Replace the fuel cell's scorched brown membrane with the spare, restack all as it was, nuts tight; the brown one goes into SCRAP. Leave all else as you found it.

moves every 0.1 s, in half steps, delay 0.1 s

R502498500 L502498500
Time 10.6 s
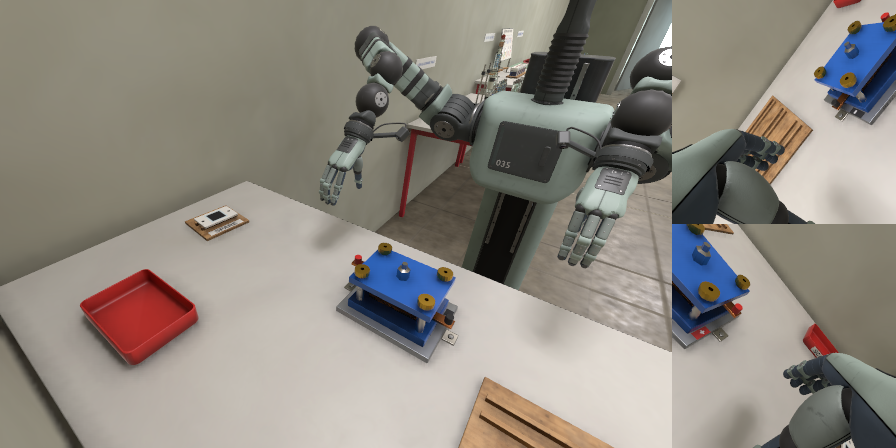C533 R510584409500600501437501422080t513490603i518589604m503590605r489590602e528517494 L597572353500600500563500577081t513510603i518411604m503411605r489410602e677505367

R502494500 L502494500
R502484502e500484498 L502484502e498486498
R502468502e498468498 L502468502e498468498
R502454502e498456498 L502454502e498456500
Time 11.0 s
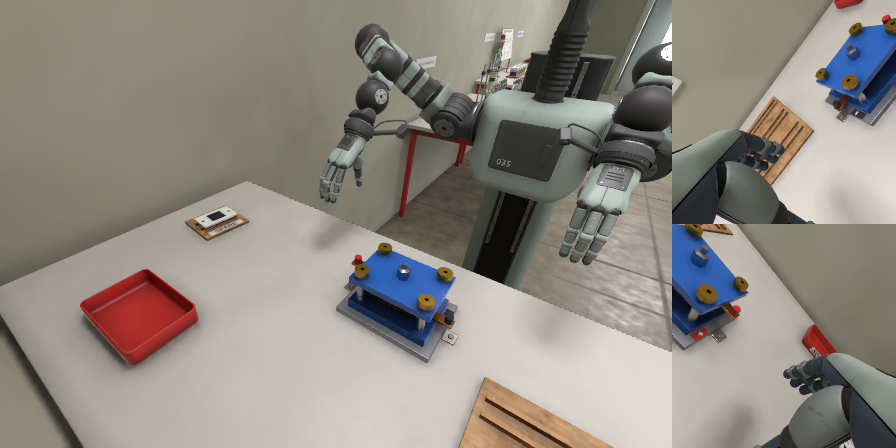C533 R510581409500600501437501422080t513490603i518589604m503590605r489590602e528516494 L597570353500600500563500577081t513510603i518411604m503411605r489410602e677504368

R502446502e502454498 L502446502e500454502
R502446500e502454498 L502448500e500456502
R502454500e500458496 L502456500e500458500
R502460500e498460496 L502460500e498460498
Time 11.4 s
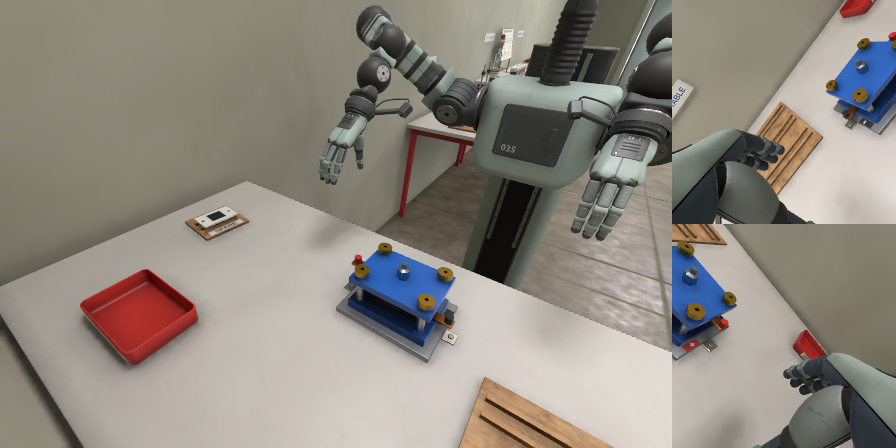C533 R510570409500600501437501422080t513490603i518589604m503590605r489590602e528506494 L597559353500600500563500577081t513510603i518411604m503411605r489410602e677494368

R502458502e500458498 L502458502e498460498
R502456502e500458498 L502458502e498460498
R504458502e500458498 L504458502e498460498
R502458500e498460496 L504460500e498460498
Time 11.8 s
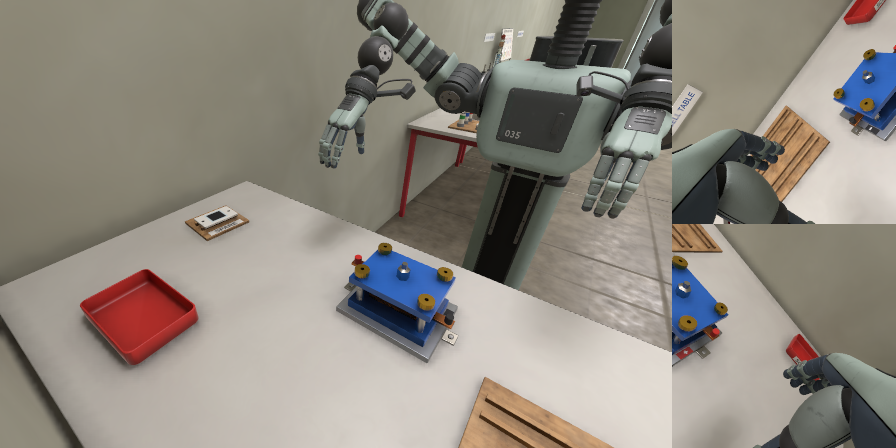C533 R510561409500600501437501422080t513490603i518589604m503590605r489590602e528497494 L597550353500600500563500577081t513510603i518411604m503411605r489410602e677485368

R502464500e496462496 L502466500e496460496
R502478500e496472496 L502478502e494470496
L502492502
hold
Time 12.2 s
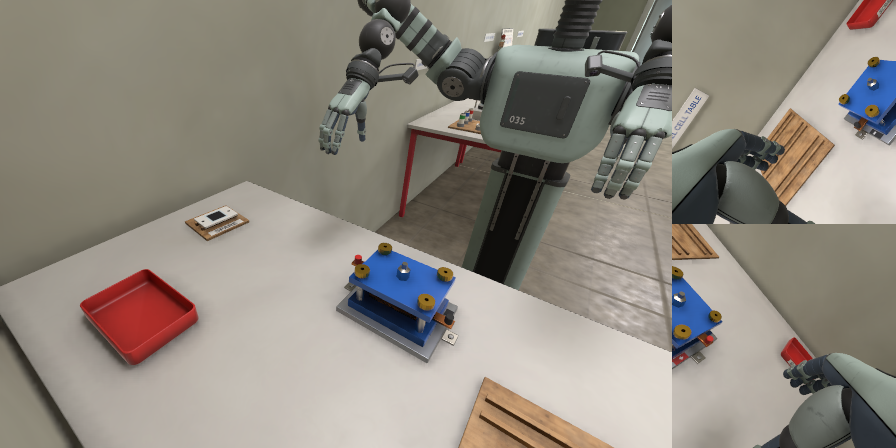C533 R510556409500600501437501422080t513490603i518589604m503590605r489590602e528489494 L597544353500600500563500577081t513510603i518411604m503411605r489410602e677477368

hold
hold
hold
R502498502 B502499501
B510494503
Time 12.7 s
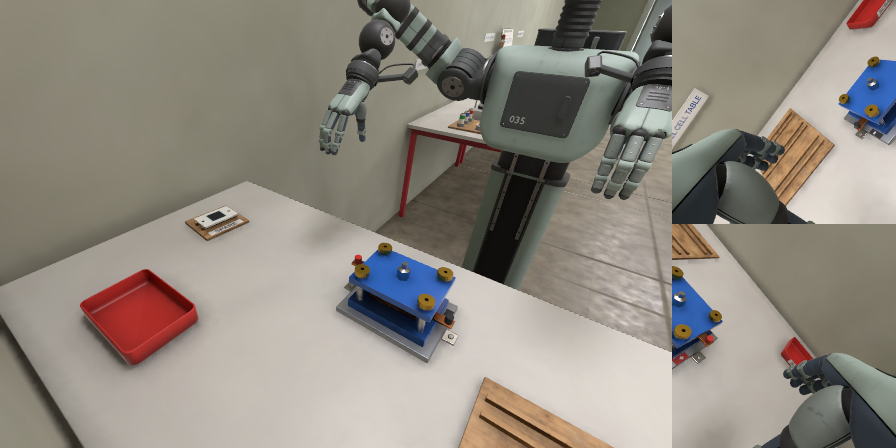C533 R510556409500600501437501422080t513490603i518589604m503590605r489590602e528489494 L597544353500600500563500577081t513510603i518411604m503411605r489410602e677477367

B522486507
B534478512
B542473515
B548469516
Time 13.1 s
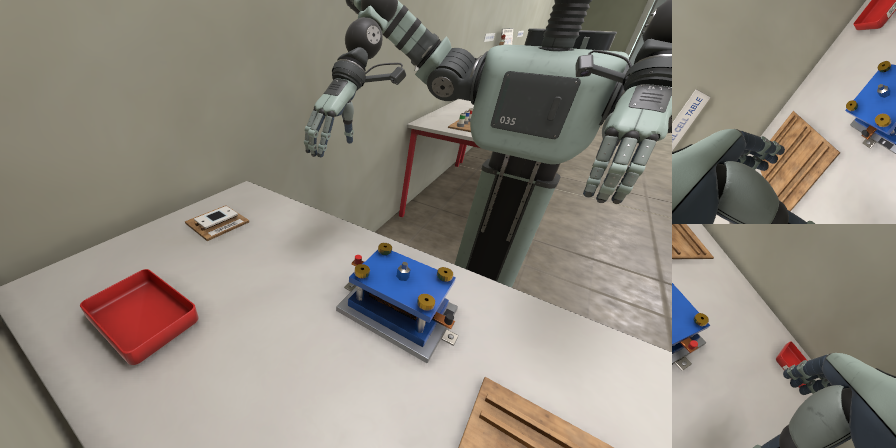C533 R501555402500600501439500421080t513490603i518589604m503590605r489590602e518489488 L589544348499600500561501579081t513510603i518411604m503411605r489410602e669477365

B551468517
B550468517
B545471516
B537476513
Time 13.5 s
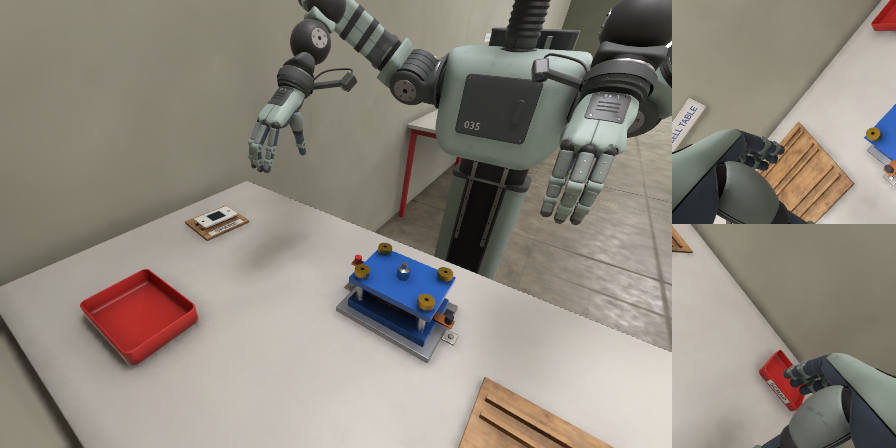C533 R479556386501600501443501418080t513490603i518589604m503590605r489590602e493489474 L569545337500600500557500582081t513510603i518411604m503411605r489410602e651477358

B528483510
B517490506
hold
hold
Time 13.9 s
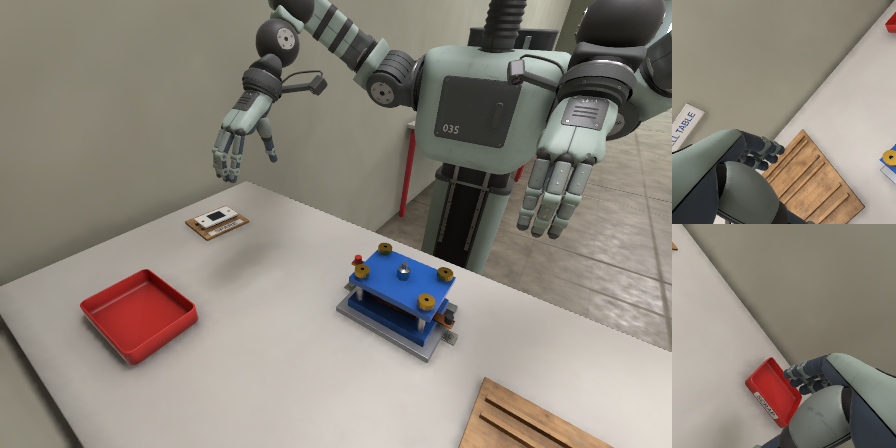C533 R469556378501600501445501416080t513490603i518589604m503590605r489590602e479489465 L561545331500600500555500583081t513510603i518411604m503411605r489410602e640477354

hold
hold
hold
hold
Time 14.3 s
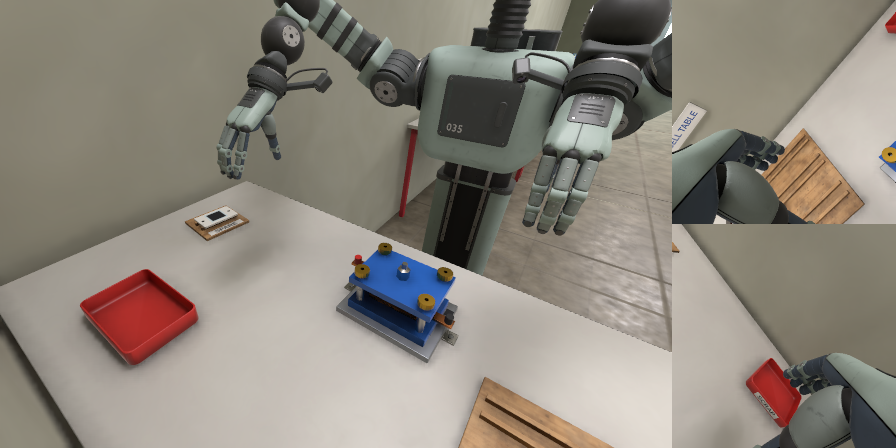C533 R470555379500600501445501416080t513490603i518589604m503590605r489590602e479489465 L562544332500600500555501583081t513510603i518411604m503411605r489410602e640477354

hold
hold
hold
hold
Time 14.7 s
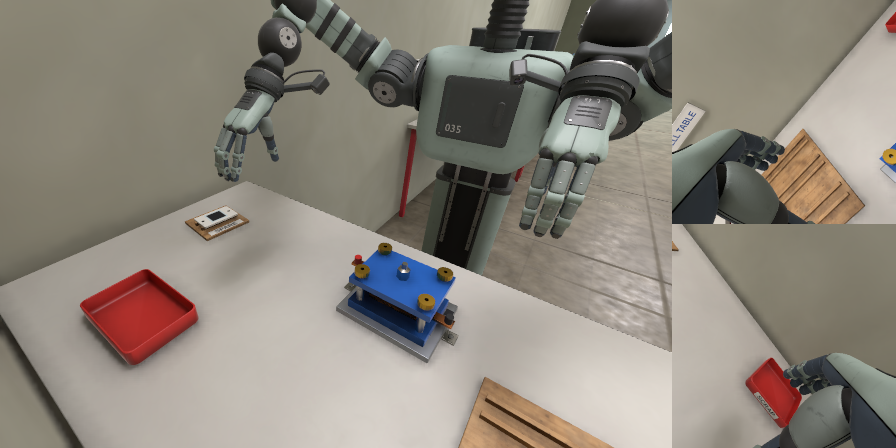C533 R470556379500600501445501416080t513490603i518589604m503590605r489590602e479489465 L562544331500600500555500583081t513510603i518411604m503411605r489410602e640477354

hold
Li499500500m500511500r500504501
Li497500500m500533492r500524499
Li496500500m501547473r501551481
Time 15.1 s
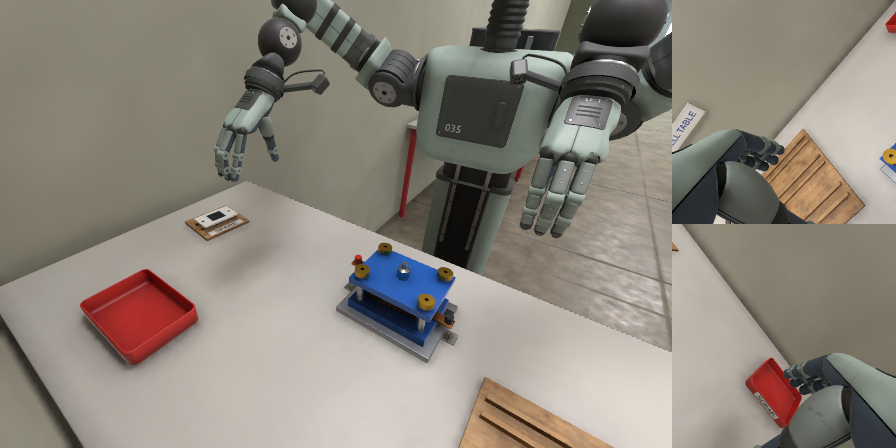C533 R470556378500600501445501416080t513490603i518589604m503590605r489590602e479489464 L561544331500600500555500583081t513510603i517411604m503417605r489413603e640477354

Li496500500m502539461r502549460
Lm502520467r503529457
hold
Lm500501494
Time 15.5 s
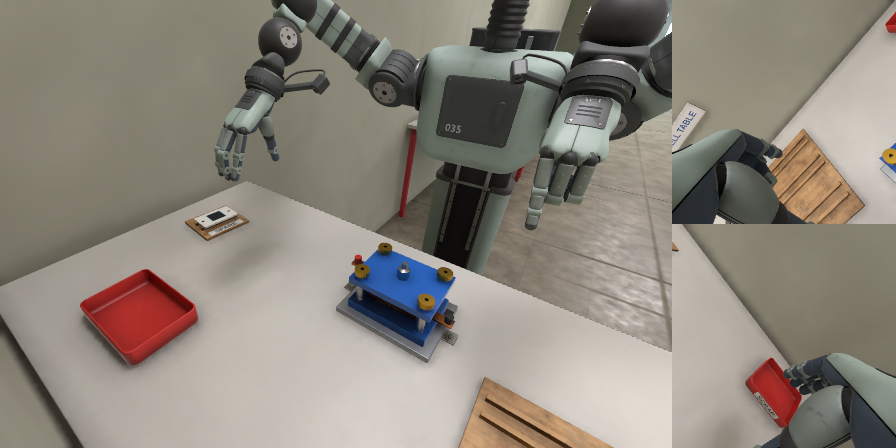C533 R470556379500600501445501416080t513490603i518589604m503590605r489590602e479489465 L562544331500600500555500583060t513510603i513412604m505463566r491467562e640477354

Lm500500498r500500496
hold
Ri499500500m500489500r500496501
Ri497500500m500467492r500476499
Ri496500500m501452473r501449481
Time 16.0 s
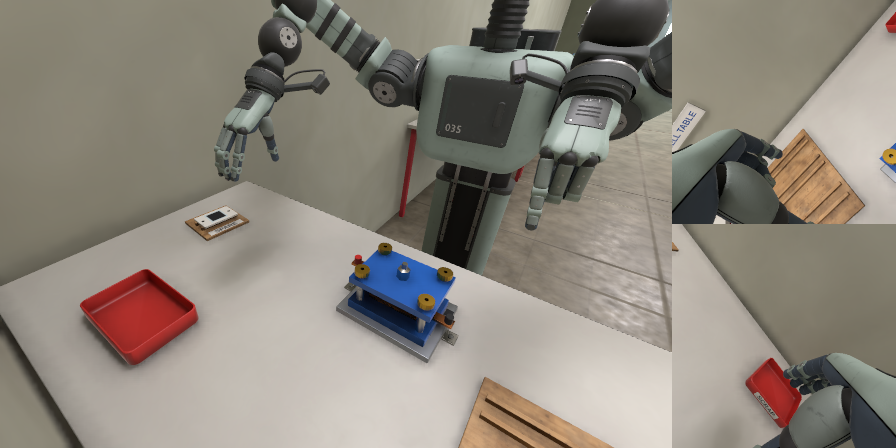C533 R470556379500600501445501416080t513490603i518589604m503587605r489589602e479489465 L562544331500600500555500583060t513511603i513412604m505463563r491467556e640477354

Ri496500500m502461461r502451459
Rm502481466r504472459
Rm501495482r502493473
Rr500499489
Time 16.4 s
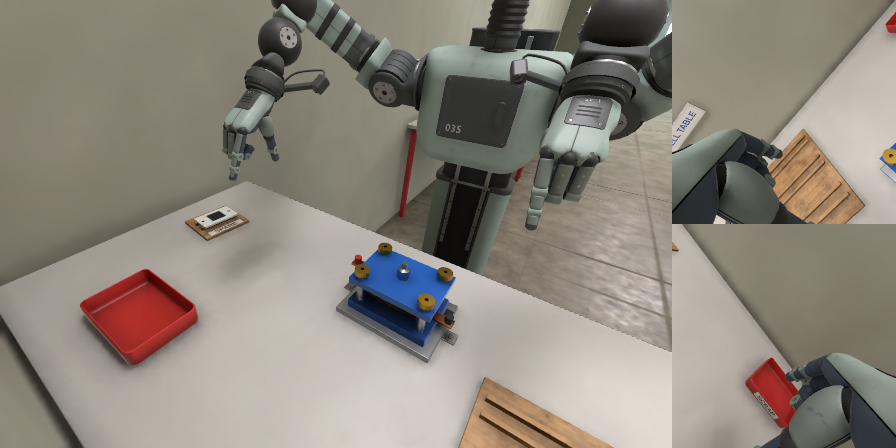C533 R470556379500600501445501416061t513490603i513589604m505538569r492534567e479489465 L562544331500600500555500583060t513511603i513412604m505463563r491467556e640477354

Rr500500495
R506500500t500502501i500493502 L500502502500504500500t500497501i500503501
R518504499t500506501i500490501 L498506502500516500500t500494501i500506501
R536512498500498500500t500509501i500488501 L494512504500532500500t500491501i500509501
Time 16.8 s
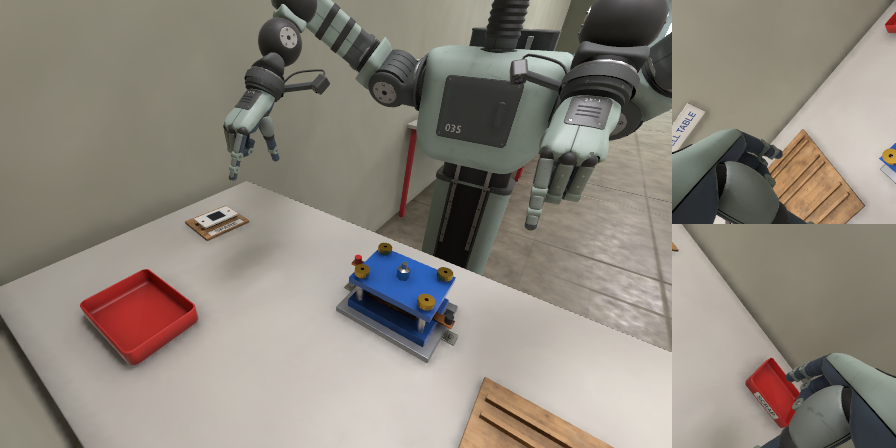C533 R470556379500600501445501416059t513490603i513587604m505537563r492534556e479489464 L561545331500600500556500583059t513510603i513413605m505463563r491467556e640477354

R560520493500496500500t500511501i500489500 L490522506500552500500t500490501i500510500
R581528490500496500500t500509501i500489500 L486528507500570500500t500490500i500506499
R593534490500496500500t500506499i500495500 L482530507502578502500t500489500
R597536490500496500500t500505499i500496500 L482530507502580502500t500490500i500504499
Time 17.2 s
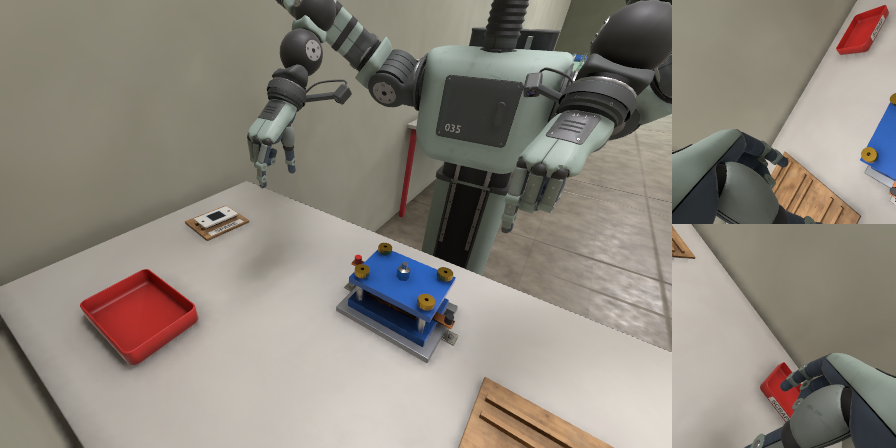C533 R481560377500600501447501415040t513502606i513572605m505537563r492534556e480487459 L559549332500600500582500558041t513499605i513426606m505463563r491467556e646484349

R599536491500494500500t500507499 L480532507500580500500t500496500i500502500
R599536491500494500500t500507500i501489499m500500499 L480532507500582500500t500498500i500504500
R597536490500496500500t500498500i500499500e544484412 L480532509500582502500t500499500i500503500e469532471
R597536490500496500500t500499500 L480530507500580502500t501481497i502521497m500500498r500499498e457524474
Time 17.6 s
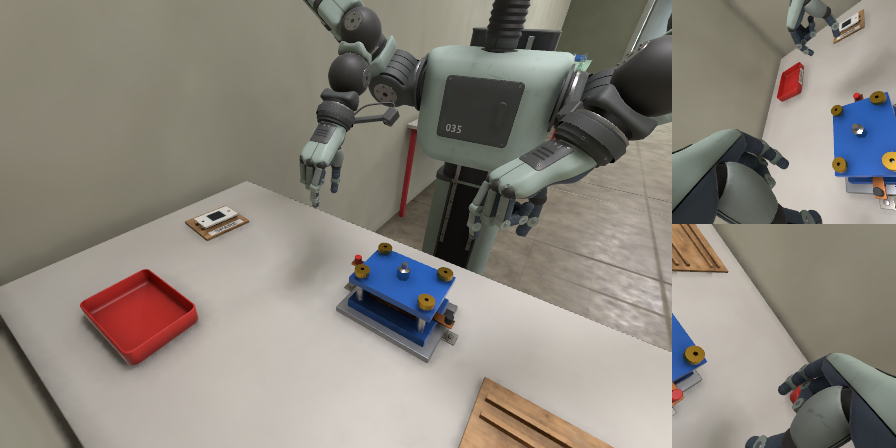C533 R502568374500600501450500413030t513509605i513566605m505537563r492534556e488481445 L554556333500600500600500503032t513491605i513429606m505463563r491467556e646492342

R597538490500494500500t500501500i500502500 L480530507500580502500t500499500i500501500m500500499r500499500e439514479
R588544492498494500500t500504500i500502500m500500501 L480530509500582500500t499502500i499497500e425508485
R566554495498496498500 L480530509498582500500t499508501m500500501r500500501
R542558498500496498500 L478530509498580500500t500504500
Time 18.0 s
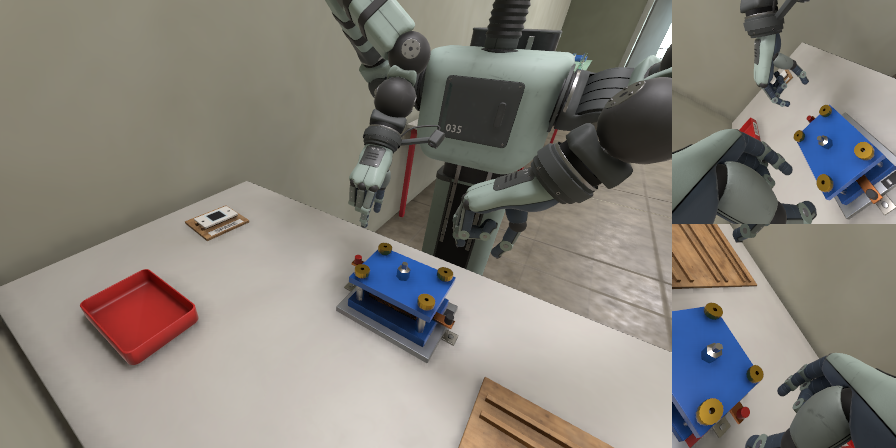C533 R522576372499600500454500411029t513509605i513566605m505537562r492534556e501479425 L550563335500600501584500446023t513485604i513436605m505463562r491466555e635495338

R518546501 L478530509500580500500
R504530502 L478532509500580500500i500499500
R500514504498500500500 L478530509500580500500
L480530509500580500500
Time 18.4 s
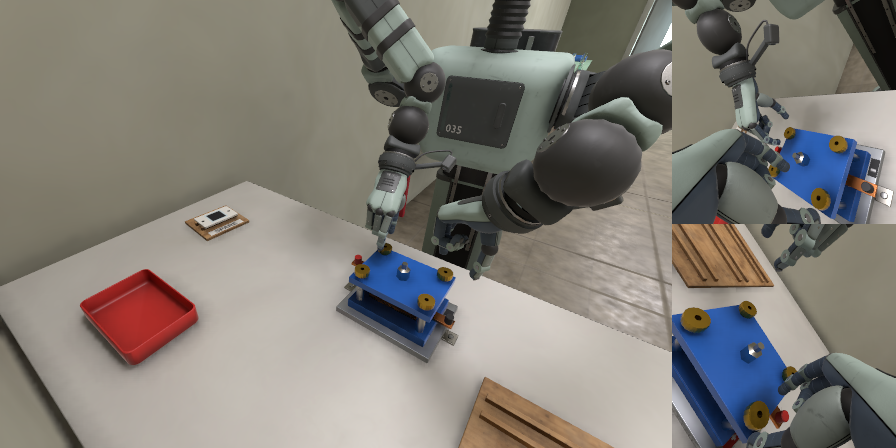C533 R528586371500600501455500411028t513511605i513568605m505537563r492534556e506485414 L545570336500600500539500408028t513489605i512433605m505463562r491466555e613496339

L484530509500580500500
L486530507500580502500
L488532505500580502500
R502498500 L490534504500580500500
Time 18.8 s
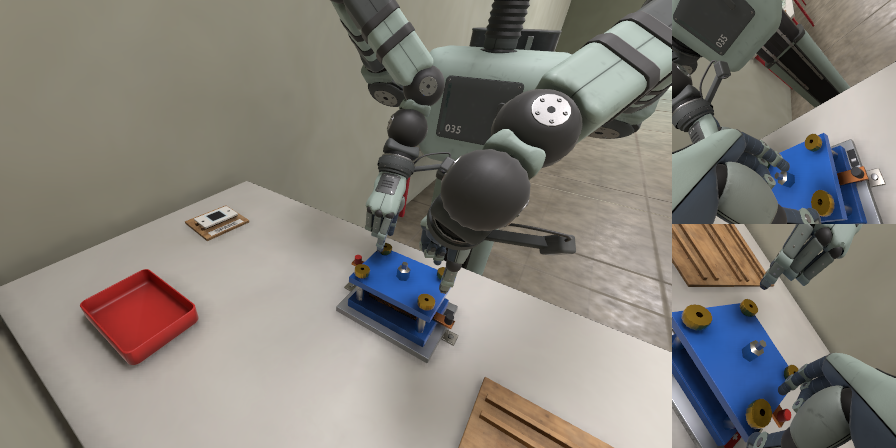C533 R528587371500600500455500411028t513511605i513568605m505537563r492534556e506485414 L541577337500600500481500402028t513489604i512432605m505463562r491466555e591499347

L494534504498578500500e432538539
L498532504498566500500e449536530
L502526502500546500500e467532517
L502518502500524500500e482524507
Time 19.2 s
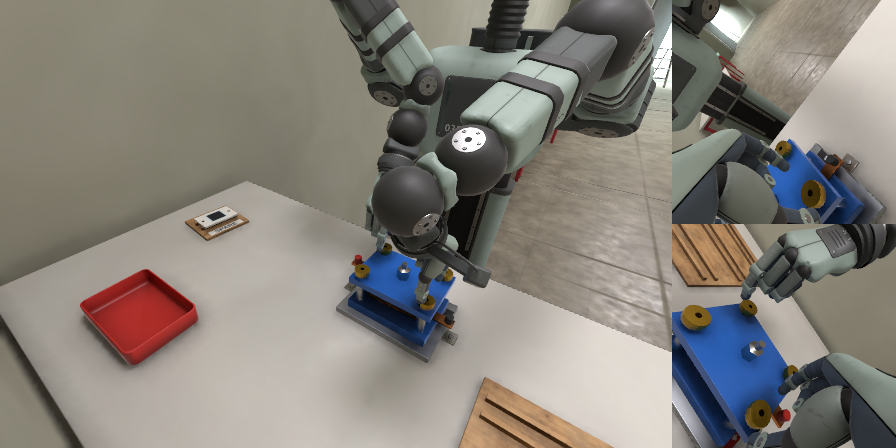C533 R527587371500600500455500411028t513511605i513568605m505537563r492534556e506485414 L539584338500600500432500427028t513489604i512432605m505463562r491466555e577505356

L502508502500510502500
L502502502
hold
L502500502500498500500
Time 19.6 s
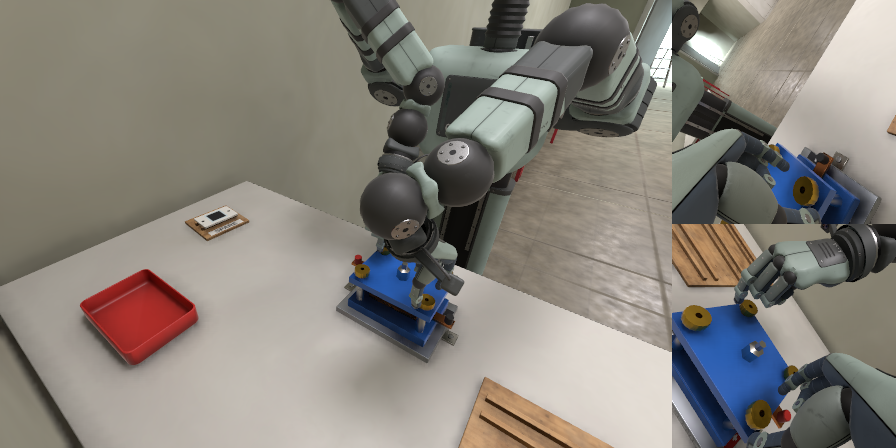C533 R528587371500600500455500411028t513511605i513568605m505537563r492534556e506485413 L539587338500600500423500436028t513489604i512432605m505463562r491466555e574508357

hold
hold
R502498502 L504498502
hold
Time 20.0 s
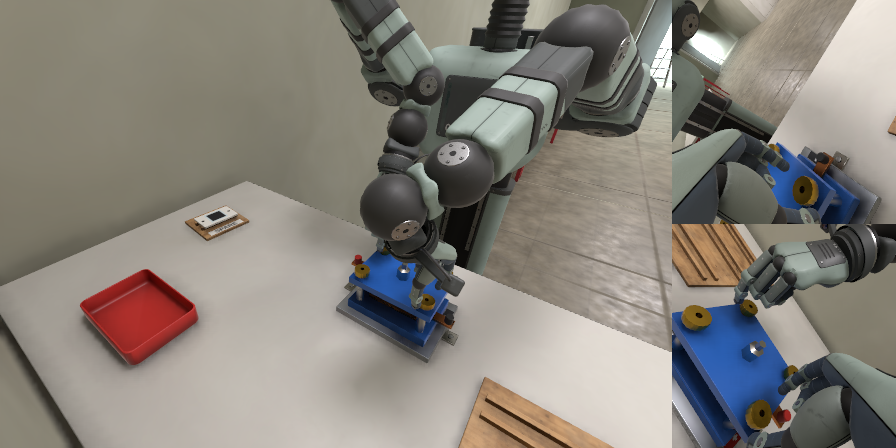C533 R528587371500600500455500411028t513511605i513568605m505537563r492534556e506485413 L539587338500600500424500435028t513489604i512432605m505463562r491466555e574508357

L504498502
R502498502
hold
Ri500499500 Lt500499500i500501500
R504506502t500504500i500496500 L500504502t500495500i500505500
R506516500i500495500 L500512504
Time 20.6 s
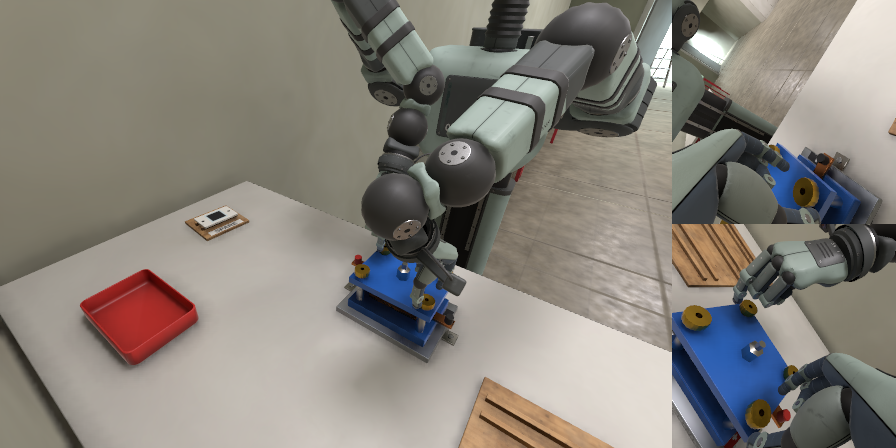C533 R528587371500600500455500411028t513511605i513567605m505537563r492534556e506485414 L539587338500600500424500435028t513489604i512432605m505463562r491466555e574507357

R504522500t500505500i500495500 L500520504t500495500i500505500
R502522500t500505500i500495500 L502520502t500496500i500506500
R502516500t500505500i500495500 L502512500t500496500
Rt500505500i500495500 Lt500496500i500506500
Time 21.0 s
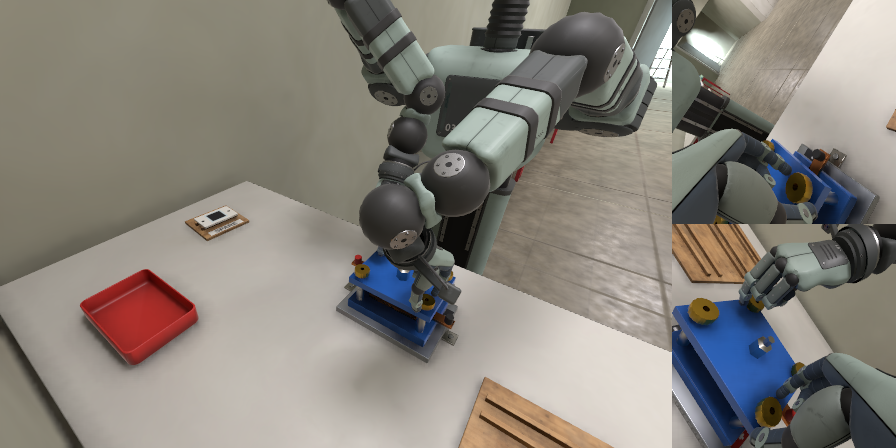C533 R528591371500600500455500411020t513516605i513562605m505537563r492534556e507488410 L539590338500600500424500435020t513483605i512439605m505463562r491466555e574510357

Rt500505500i500495500 Lt500496500i500506500
Rt500506500i500495500 Lt500496500i501506500
R502498502t499506500i499499500 Lt500496500i500501500
R502498502500498500500t500502499i500497499 L502498502500498500500i501505499
